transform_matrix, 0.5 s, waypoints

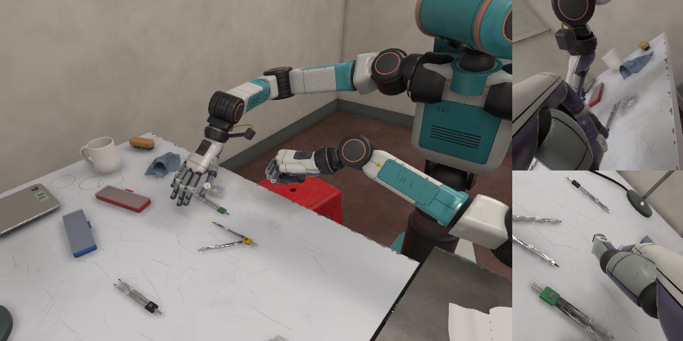R 579 -428 47, 0 0 -100, 100 1 0, 15, tips 57 99 79, 22 125 107, 4 133 112, -17 134 101, -41 114 88. L 478 -282 81, 19 -45 -87, -38 79 -48, 0, tips 22 -45 80, 18 -49 119, 6 -36 87, -9 -32 78, -20 -32 71. Camera 994 163 555, -60 -59 -54, -68 73 -6
right matrix: -0.009 1.000 0.001 0.579 1.000 0.009 -0.001 -0.428 -0.001 0.001 -1.000 0.047; gripper: 0.015; thumb: 0.057 0.099 0.079; index: 0.022 0.125 0.107; middle: 0.004 0.133 0.112; ring: -0.017 0.134 0.101; little: -0.041 0.114 0.088
left matrix: -0.904 -0.384 0.187 0.478 -0.426 0.786 -0.448 -0.282 0.025 -0.485 -0.874 0.081; gripper: 0.000; thumb: 0.022 -0.045 0.080; index: 0.018 -0.049 0.119; middle: 0.006 -0.036 0.087; ring: -0.009 -0.032 0.078; little: -0.020 -0.032 0.071

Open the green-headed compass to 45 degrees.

right matrix: -0.008 1.000 0.001 0.578 1.000 0.008 -0.001 -0.429 -0.001 0.001 -1.000 0.047; gripper: 0.000; thumb: 0.022 0.048 0.082; index: 0.018 0.050 0.119; middle: 0.006 0.040 0.093; ring: -0.009 0.032 0.080; little: -0.020 0.033 0.076
left matrix: -0.905 -0.383 0.188 0.477 -0.426 0.786 -0.448 -0.282 0.024 -0.485 -0.874 0.082; thumb: 0.021 -0.045 0.080; little: -0.019 -0.032 0.071
